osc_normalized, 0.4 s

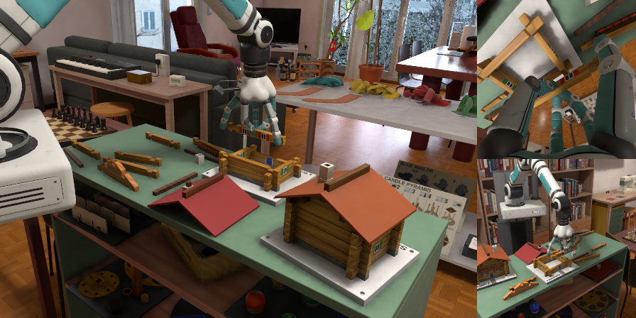R 673 166 117, 8 4 -100, 93 36 9, 9, tips 0 -12 145, 89 -29 145, 6 10 145, -7 10 145, -89 -29 145. Base. Camera 87 -694 470, 49 78 -39, 85 -52 3

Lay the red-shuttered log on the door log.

[0.136, -0.228, -0.122, -0.010, 0.025, -0.007, 1.00, 0.000, 0.000, 0.000, 0.000, 0.000, 0.000, 0.007, -0.001, 0.000, -0.007, -0.001, 0.006, 0.000, 0.000, 0.000, 0.000, 0.000, 0.000]
